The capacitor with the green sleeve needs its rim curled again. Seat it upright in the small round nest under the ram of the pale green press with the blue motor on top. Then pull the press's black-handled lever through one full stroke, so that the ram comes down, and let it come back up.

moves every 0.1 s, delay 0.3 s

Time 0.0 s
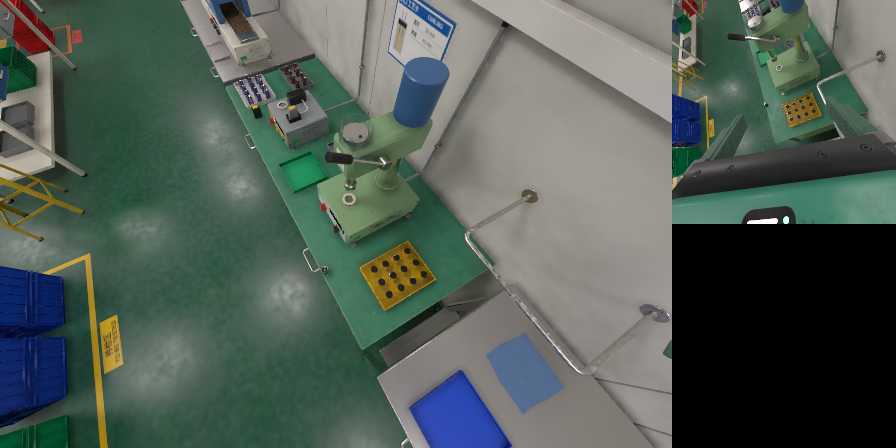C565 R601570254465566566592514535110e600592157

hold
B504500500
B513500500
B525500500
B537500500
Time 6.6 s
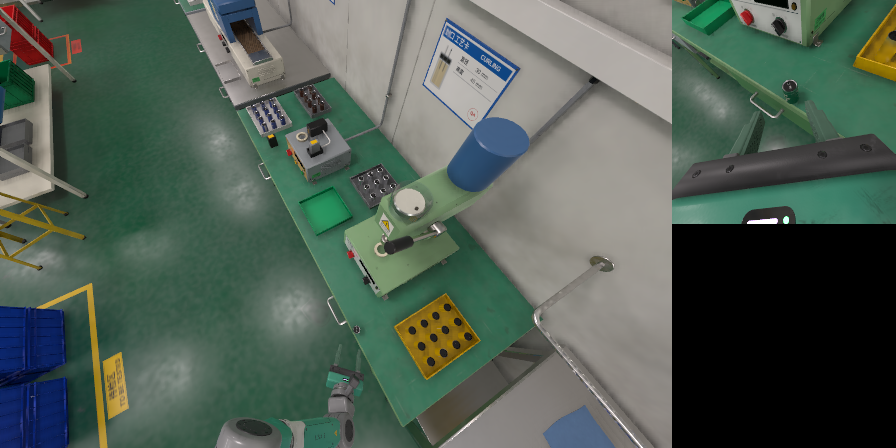C565 R514734234519559579597500476058e466623202

R503502504500500500496
R506505508500500500492
R512510516
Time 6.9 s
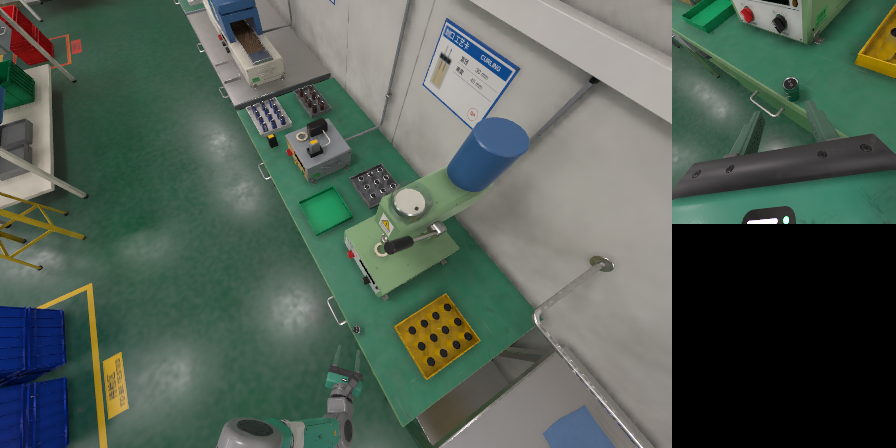C565 R514735234519559579597500476058e466623202

R515514522e515512508
R515516524e517513510
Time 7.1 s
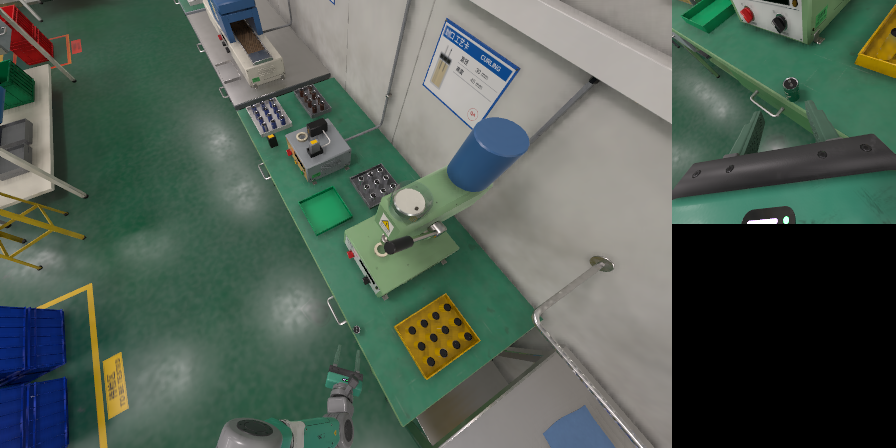C565 R514735235519559579597500476050e467624202

R511515523e516511509
R508515521e515510507
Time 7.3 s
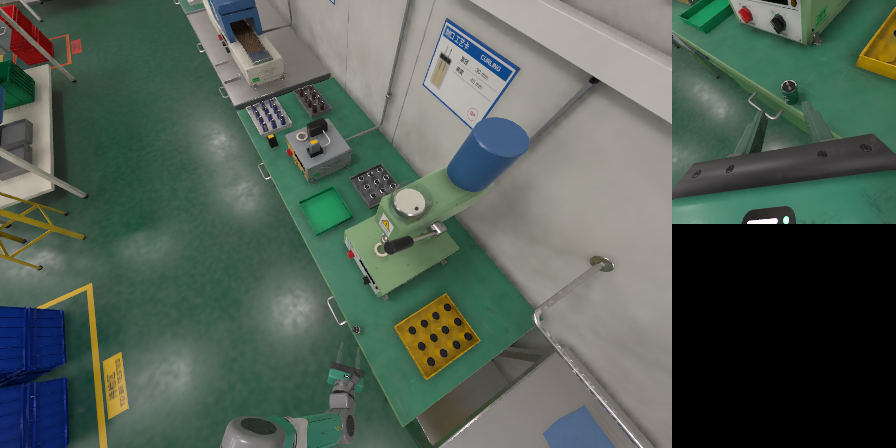C565 R517737239519559579597500476050e469626203

R506515520500500500497
R504512516
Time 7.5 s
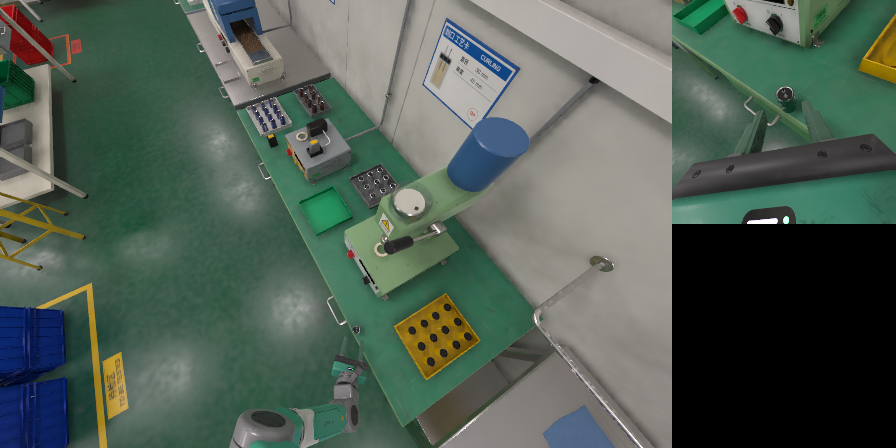C565 R519740244519559579597500476050e473628205

R503509511
R501505506
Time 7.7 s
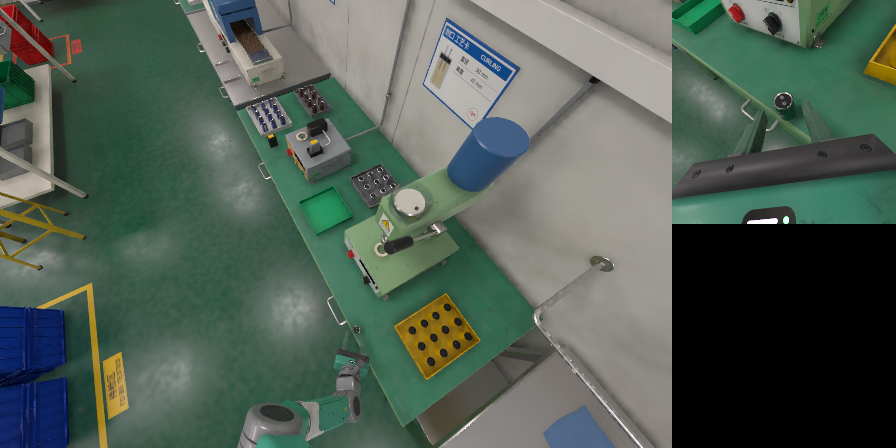C565 R521743248519559579597500476050e476630206

R501502502
hold
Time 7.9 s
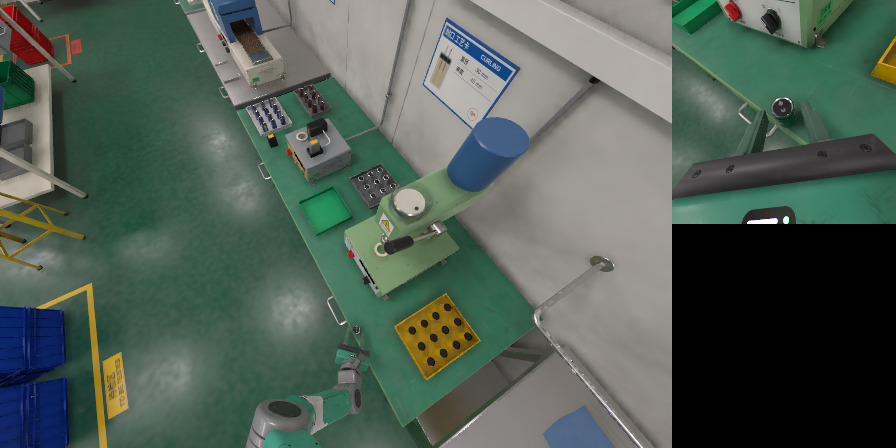C565 R522746251519559579597500476047e478632207

hold
hold
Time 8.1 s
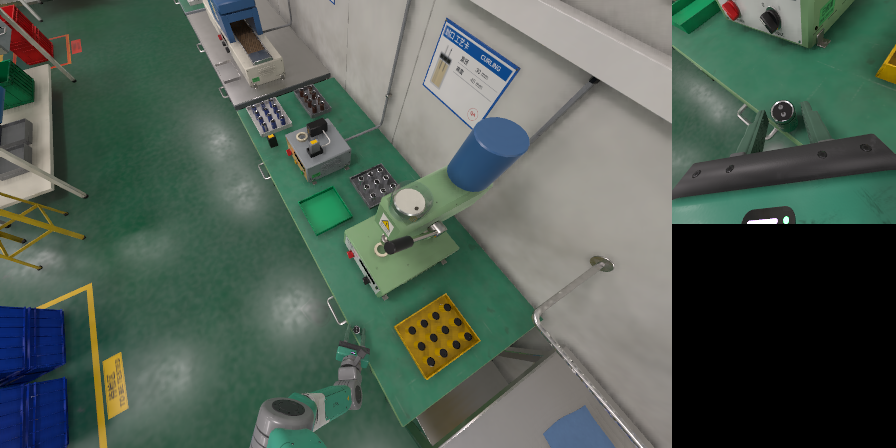C565 R522747252519559579597500476047e478632207

hold
hold
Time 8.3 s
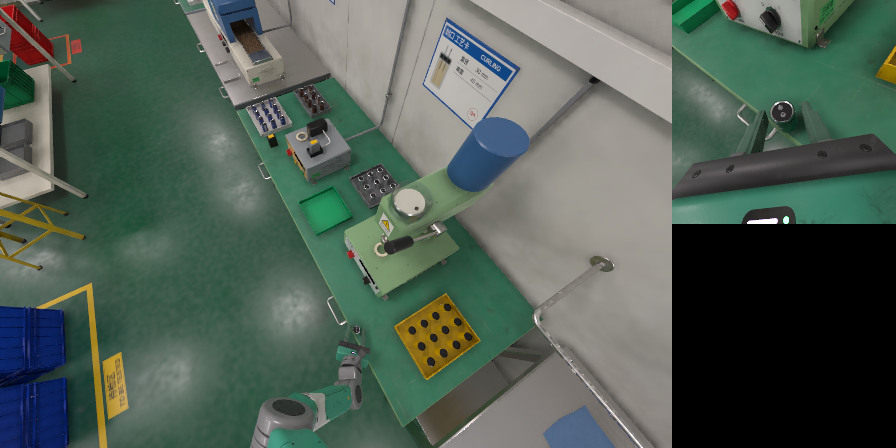C565 R522747252519559579597500476047e478632207

R500500500500500500460
R500500500500500500460
R500500500500500500461
hold
R500497500
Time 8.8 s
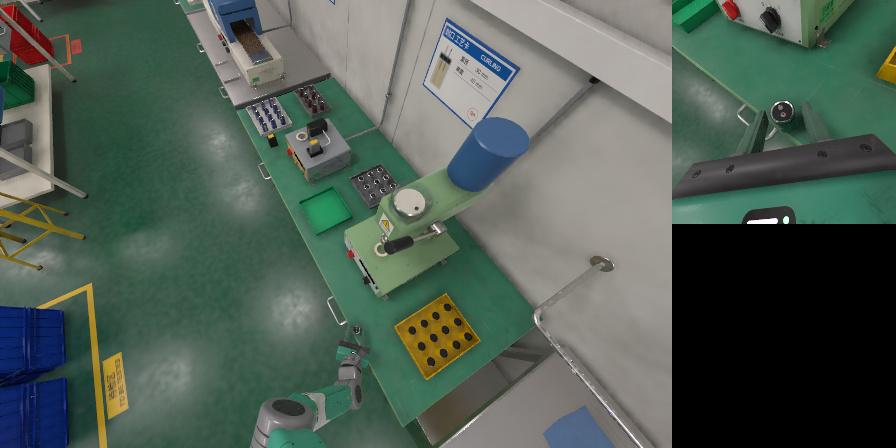C565 R522747252519559579597500476030e478632207

R500491500
R500481500e484488504
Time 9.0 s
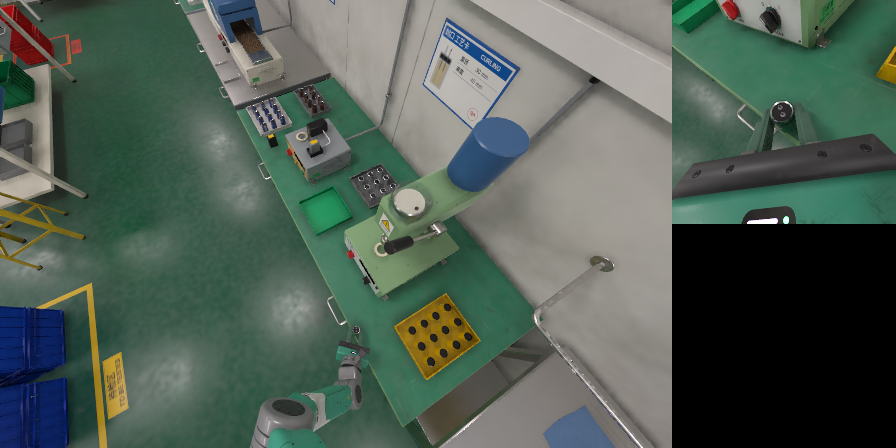C565 R522747252519559579597500476028e478632207

R500469500e475480505
R500458502e469474505
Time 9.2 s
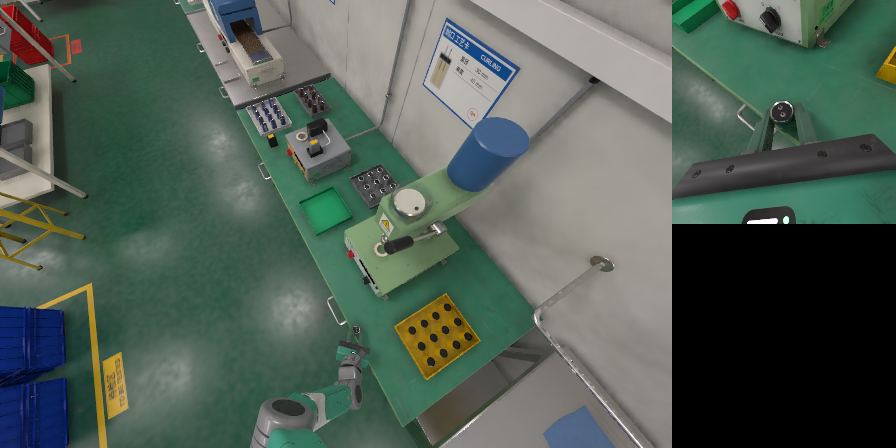C565 R522746252519559579597500476028e477631207

R500450503e466469503
R502447509e469468505
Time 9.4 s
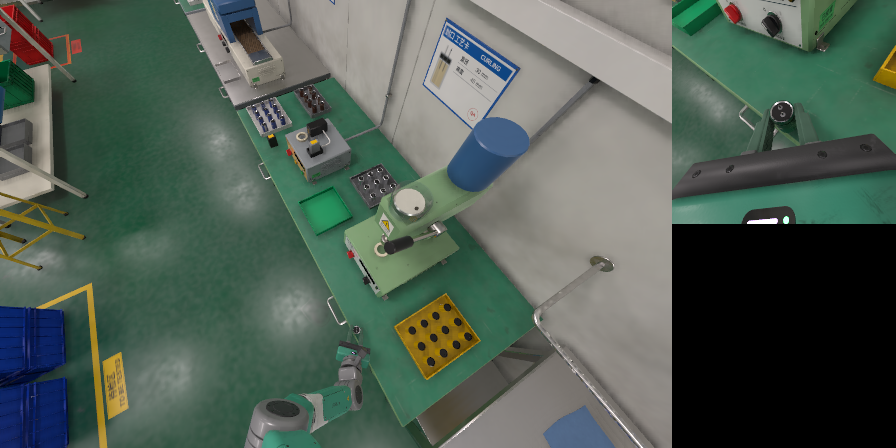C565 R522742252519559578597500477028e472628208

R503447516e473469508
R506454527501504499500
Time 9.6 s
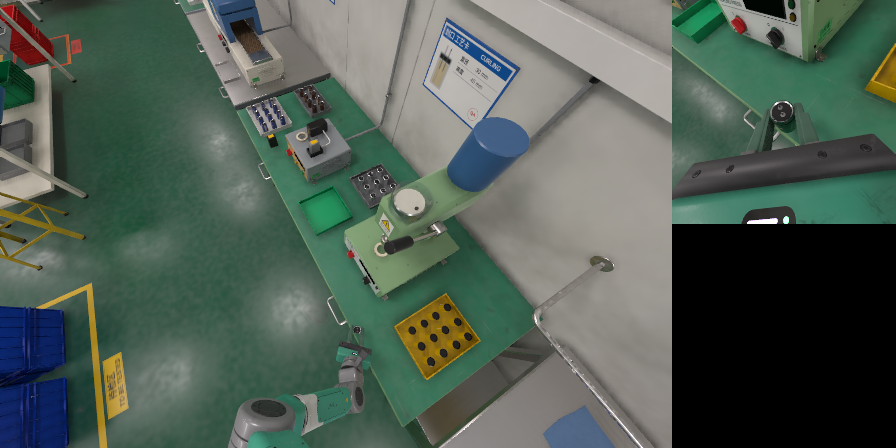C565 R522733252519559578597500477028e466622209

R509463536501510499500e482474509
R512473545501514500500e487482500
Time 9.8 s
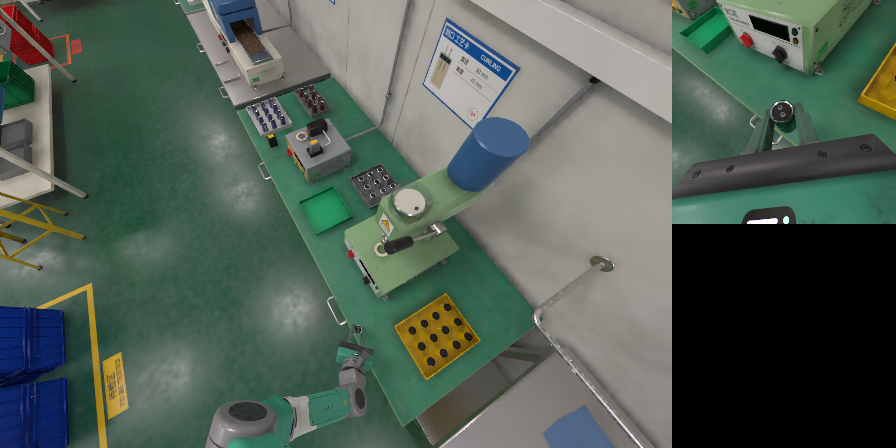C565 R522722254519559578597500477028e460615210

R513483549500514500500e493493494
R513491552500514500500e500502495
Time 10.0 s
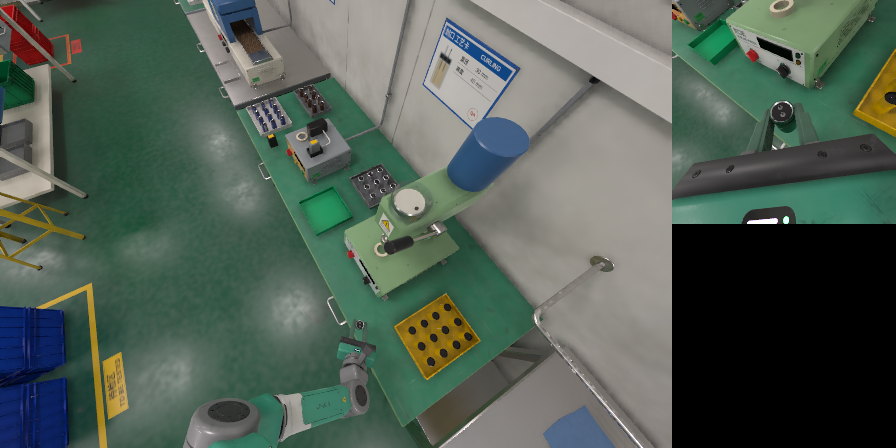C565 R524713259521559578596500473028e456610212

R512496553500514499500e506509497
R511499554500514500500e511513502
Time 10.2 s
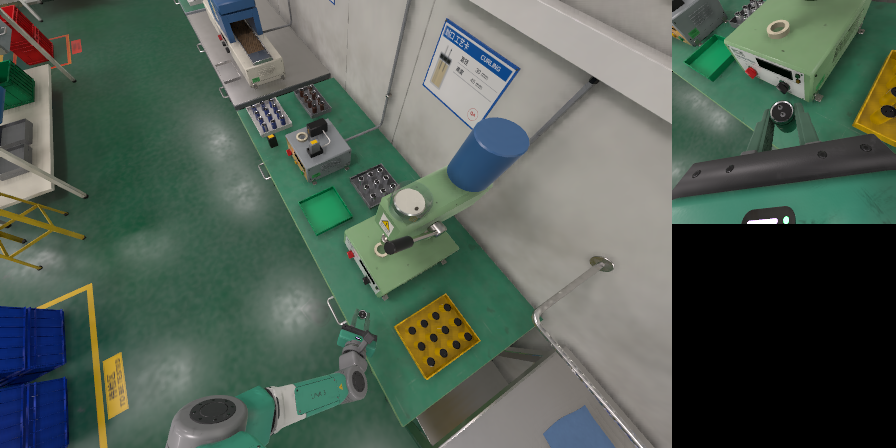C565 R526709269529559575593500464028e455608211

R511500553500513500500e513512515
R511500551500512500500e514509524
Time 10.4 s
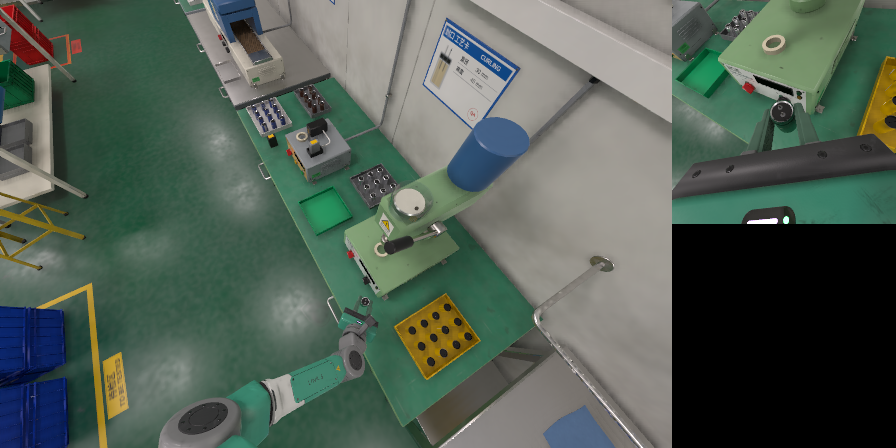C565 R528708279536559572590500456028e456609211

R511500547500511500500e516509524
R509500537500509500500e516510516
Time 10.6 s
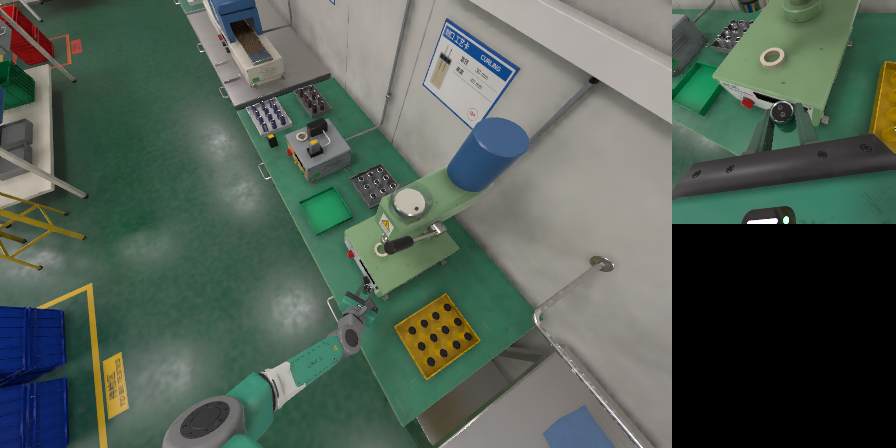C565 R531708289542559569585500447028e458612213

R506500526500506500500e512510508
R503500514500503500500e507507504
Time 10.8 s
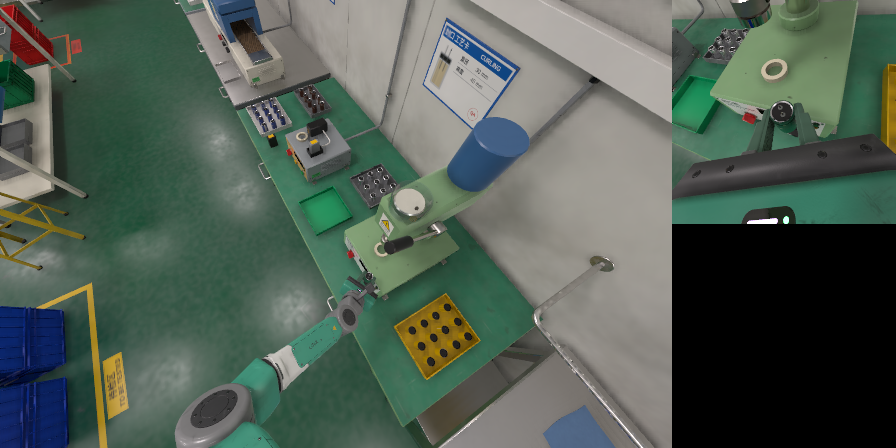C565 R533707300548559565580500441028e461614218

Re503503501
hold
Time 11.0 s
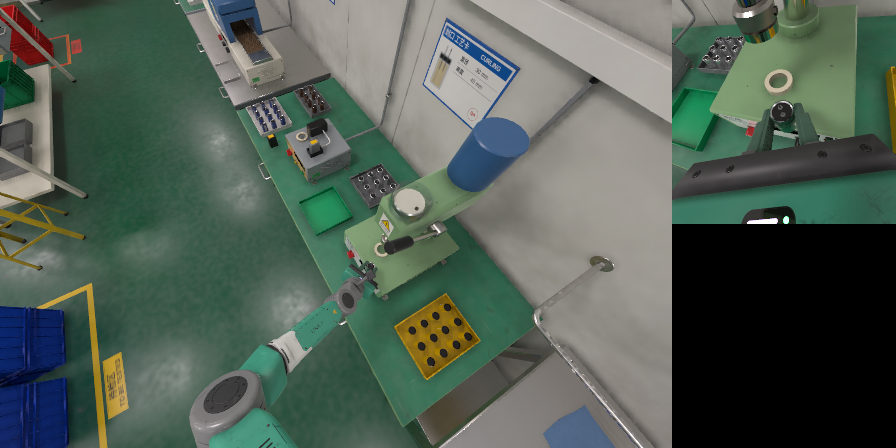C565 R535708307552559562577500436028e464616220

hold
hold
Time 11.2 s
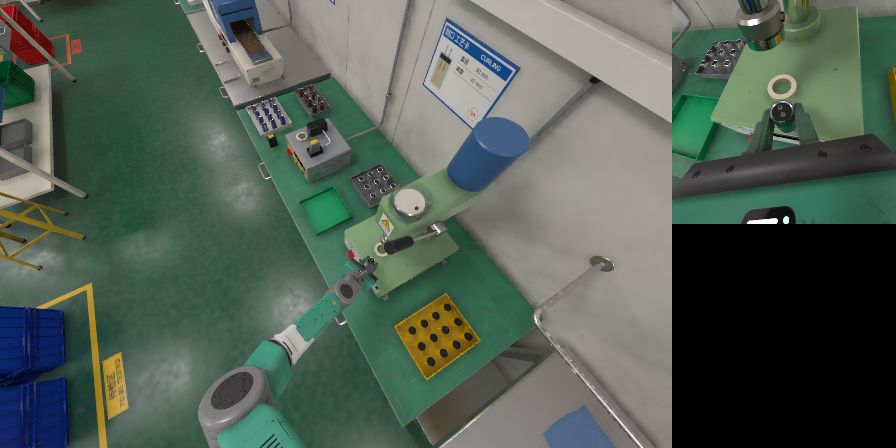C565 R535707309553559561576500435028e465616221

R503500504500501500500
R507500509
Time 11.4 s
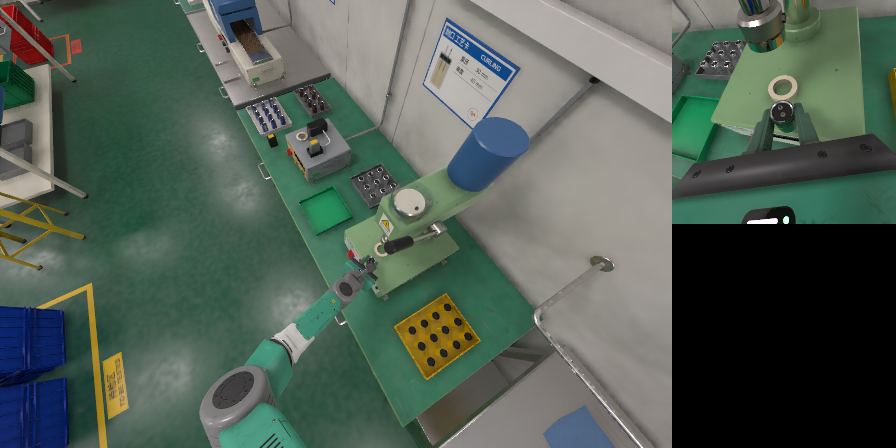C565 R535707309553559561576500435028e465616220

R514501517500503500500
R519502523500504500500
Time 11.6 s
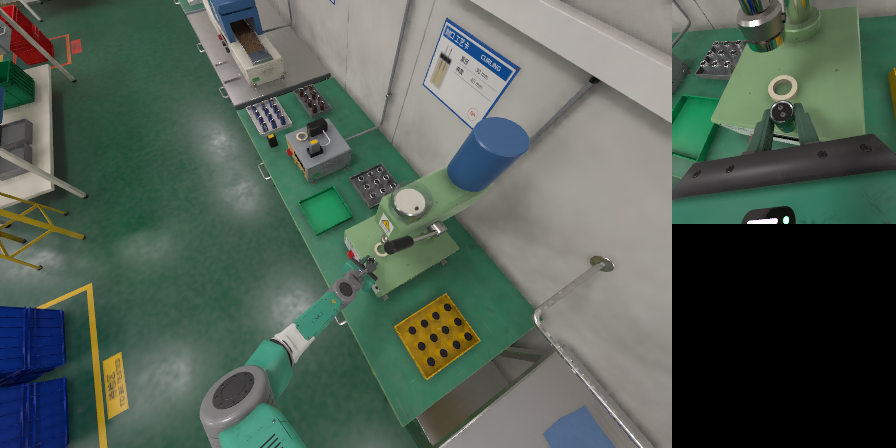C565 R535707309553559561575500434028e465617221

R523502527500504500500
R523502527500504500500
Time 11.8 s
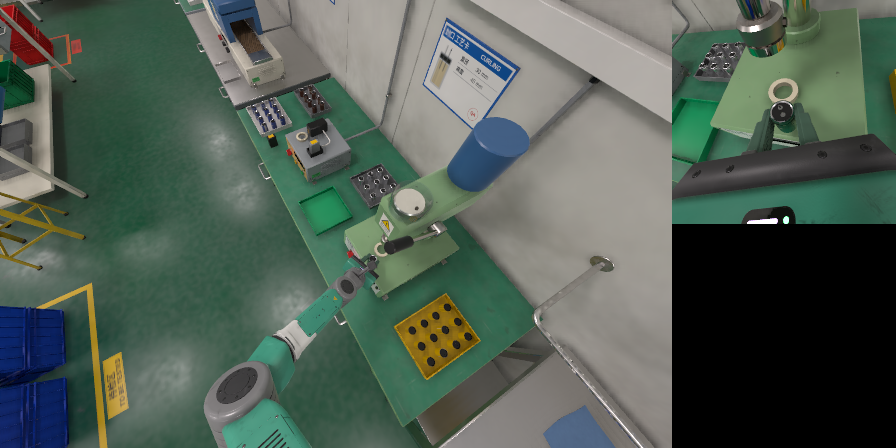C565 R538708312554559560574500433028e467617224

R519504523500503500500
R514506516500502500500
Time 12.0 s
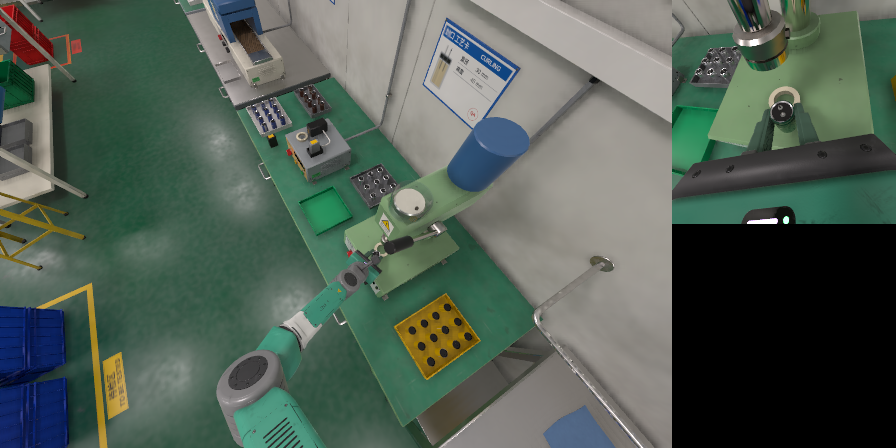C565 R542708318556559558572500431028e471618229

R508510509
R503511504
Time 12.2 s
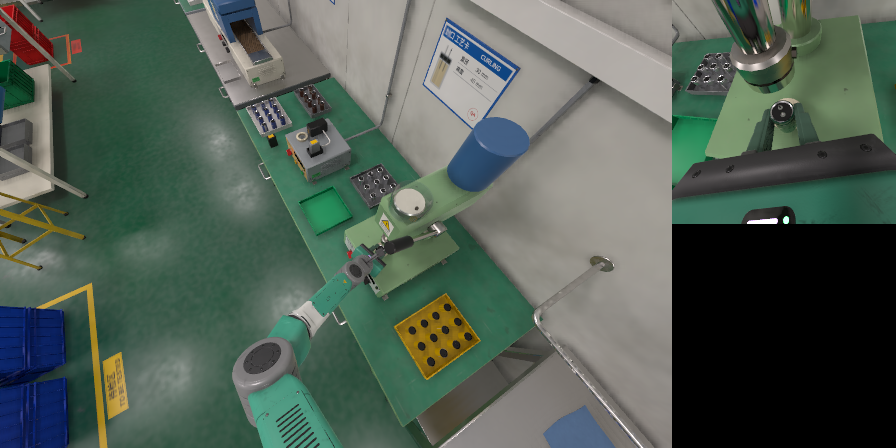C565 R546709323557559557570500429028e476620233

R501511501
R500510500
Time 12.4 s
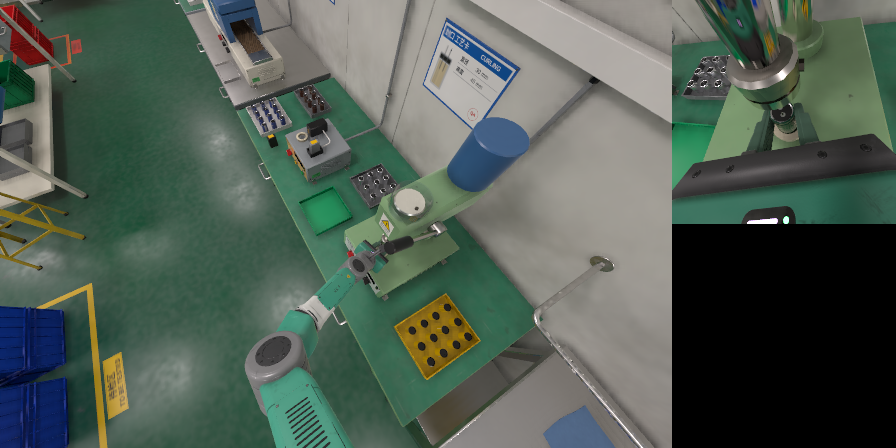C565 R548710325558559556570500428028e479622234

R500509500
R499507500
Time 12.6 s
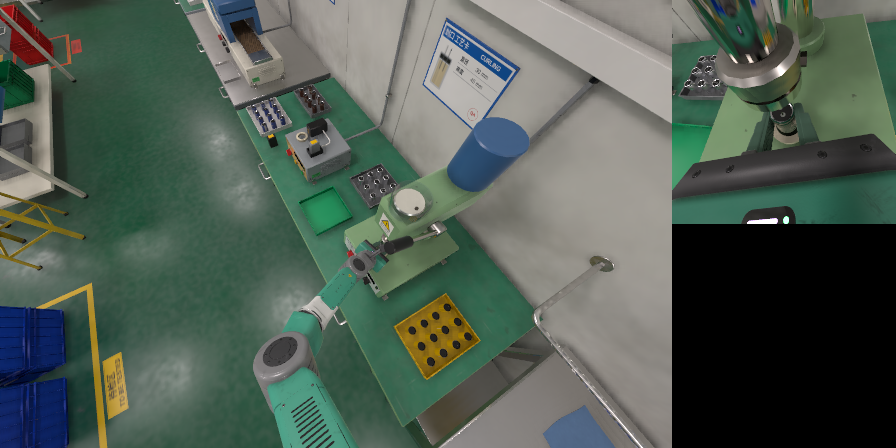C565 R549713325558559556570500429028e482624233

R499504500
hold
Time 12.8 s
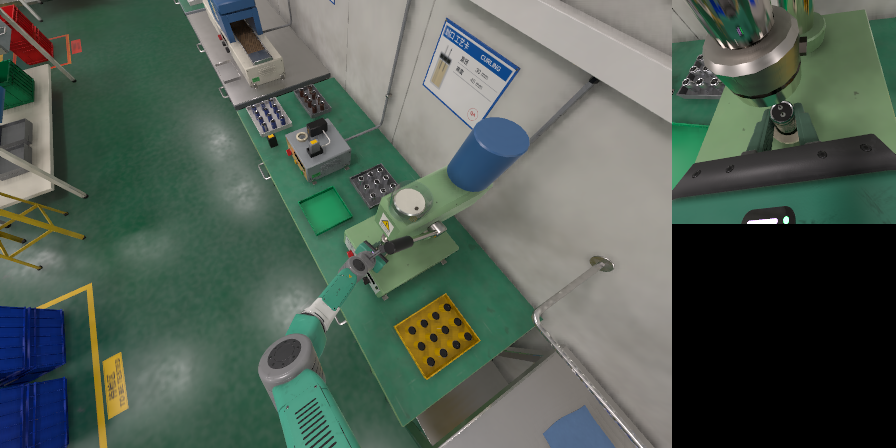C565 R549715325558559556570500429028e483626232

hold
R500500500
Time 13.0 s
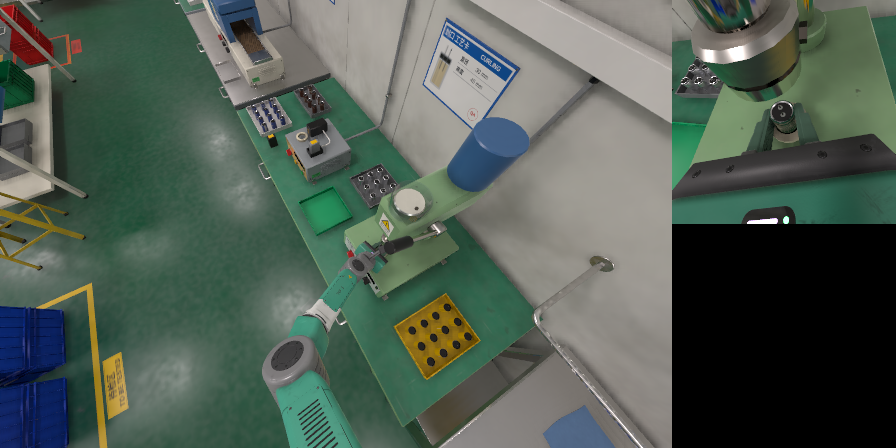C565 R549715325558559556570500429028e484627232

hold
hold
hold
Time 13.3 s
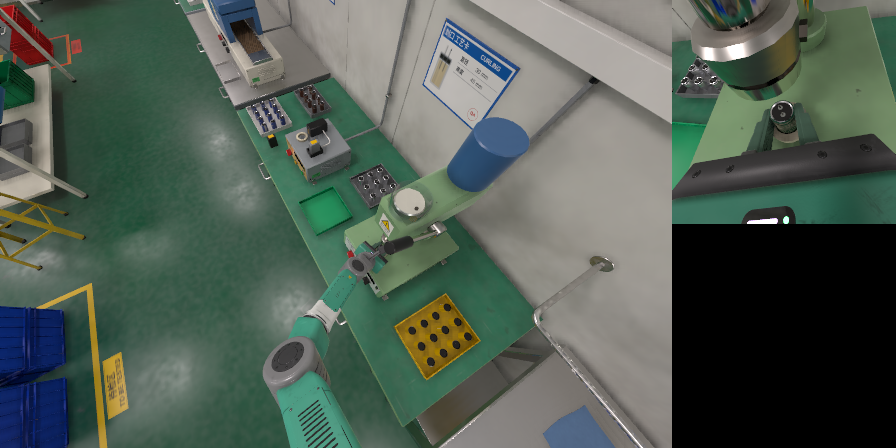C565 R549715325558559557570500429028e484627232

R500500500500500500520
hold
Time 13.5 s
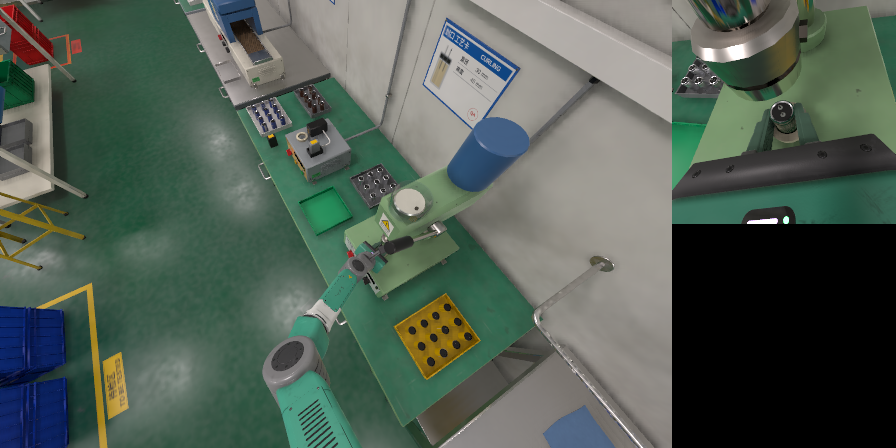C565 R549715325558559556570500429028e484626232

hold
hold
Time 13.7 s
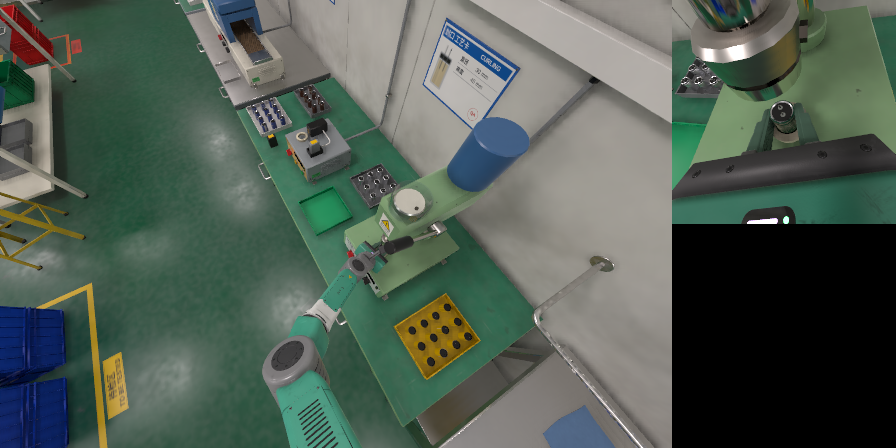C565 R549715325558559556570500429029e484626232

hold
R496499496
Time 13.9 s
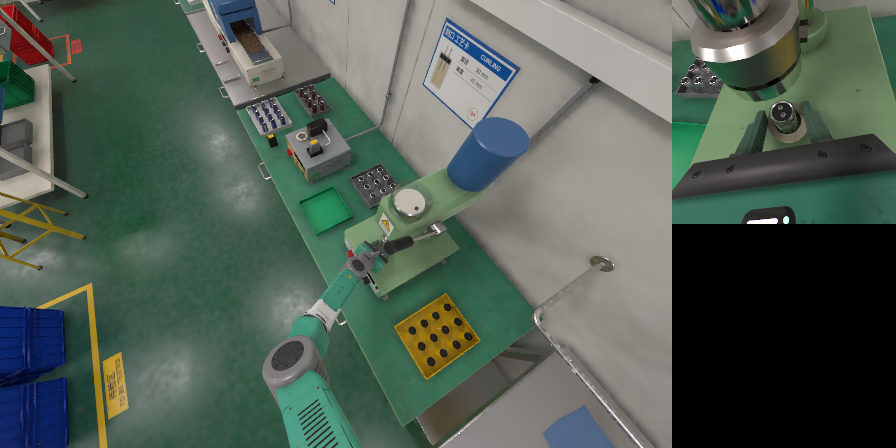C565 R549715325558559556570500429048e484626232

R492498491
R484494485
R479491480500501500500
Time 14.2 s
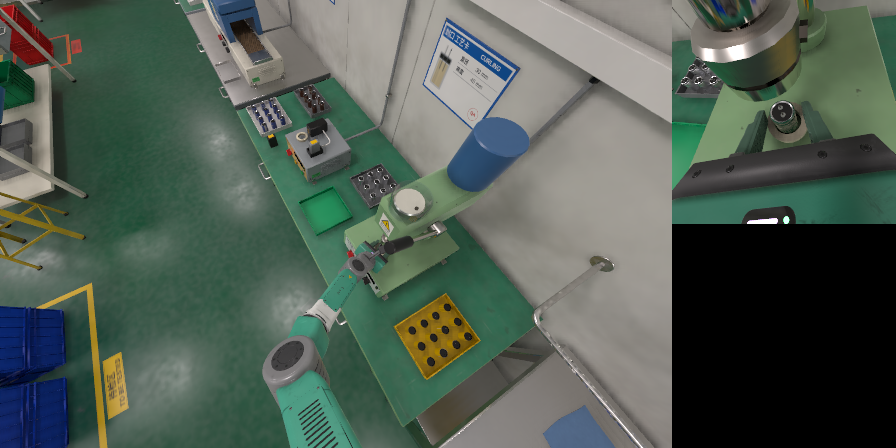C565 R548715325558559556570500429048e484626232

R470486475
R465483470
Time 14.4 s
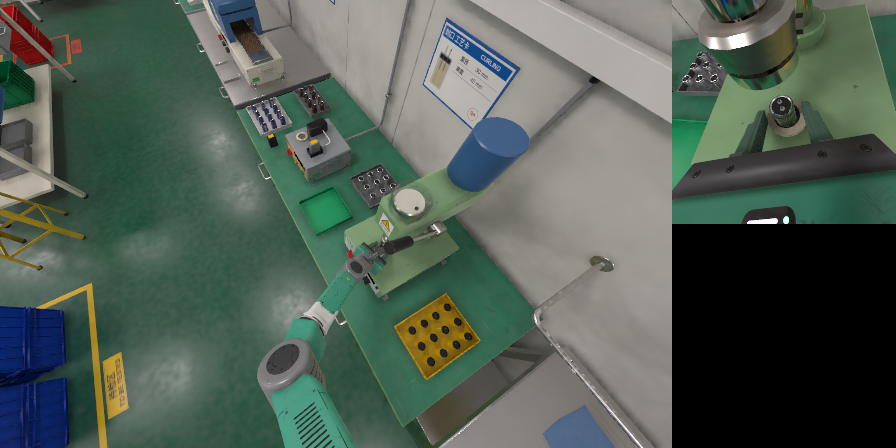C565 R546714322558559557570500429048e480625229

R460480468
R459478466
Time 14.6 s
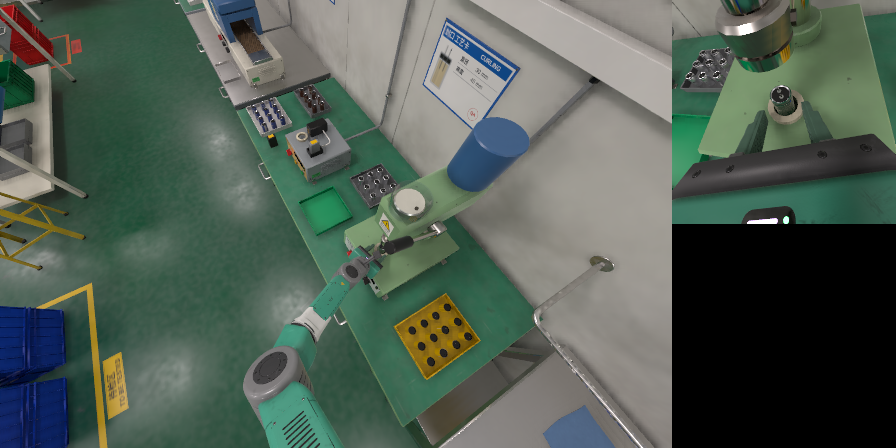C565 R540712317558559556570500428048e474623225

R460474466
R463470468
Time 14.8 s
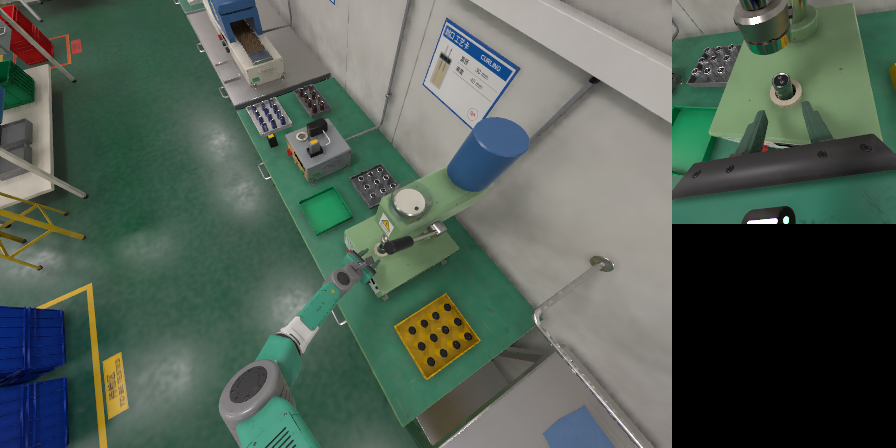C565 R532708311558559556570500428048e466619219

R468462471
R475455475500502499500
